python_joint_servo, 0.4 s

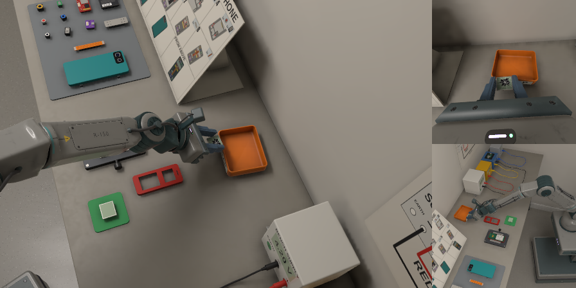R joints -9 41 -9 85 -60 11 -105, 807 -17 54, 74 -21 -64, -27 -96 1, 35. Torso joints 412. Base. Camera 422 -360 975, 36 32 -88, 77 -63 9
arm.servo_j([-0.155, 0.722, -0.158, 1.490, -1.049, 0.194, -1.826])
arm.gripper.move(0.035)
torso.move(0.412)
base.move(0.000, 0.000, 0.000)

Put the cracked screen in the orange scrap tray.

arm.servo_j([0.086, 0.836, 0.105, 1.268, -0.972, 0.287, -2.101])
arm.gripper.move(0.029)
